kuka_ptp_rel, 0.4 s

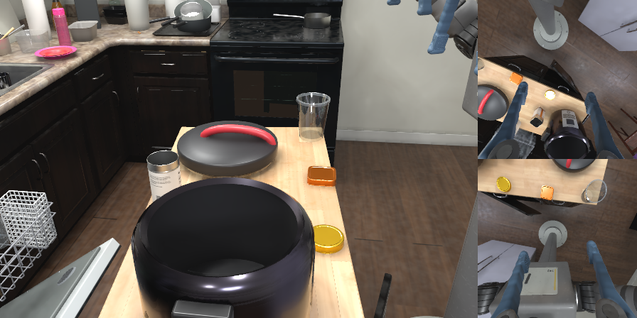R joints 134 29 -79 101 -99 143 -160, 327 -94 1340, 0 0 -100, 14 -99 0, 124. L joints 141 48 -96 109 -100 139 -159, 354 219 1301, 0 0 -100, -14 99 0, 124. Camera 803 997 1543, -4 -88 -48, -100 7 -3

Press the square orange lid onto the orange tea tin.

R: PTP_REL {A1 1.41, A2 2.13, A3 -1.92, A4 0.79, A5 1.00, A6 -0.48, A7 -0.55}
L: PTP_REL {A1 -1.61, A2 -1.07, A3 0.84, A4 0.59, A5 -0.07, A6 -1.67, A7 4.32}
L: GRIP(105.0)
